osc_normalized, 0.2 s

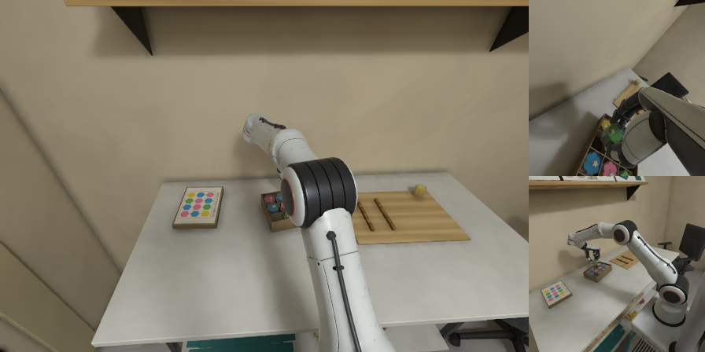R 757 -4 123, 1 -7 -100, 21 -98 7, 38, tips 22 36 176, 34 94 178, 9 95 177, -14 60 80, -31 59 72. Base. Camera 29 153 699, 80 -4 -60, -5 -100 0

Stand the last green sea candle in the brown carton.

[0.003, 0.003, -0.004, 0.000, 0.000, 0.000, 0.67, 0.000, 0.000, 0.000, 0.000, 0.000, 0.000, 0.000, 0.000, 0.000, 0.000, 0.000, 0.000, 0.000, 0.000, 0.000, 0.000, 0.000, 0.000]
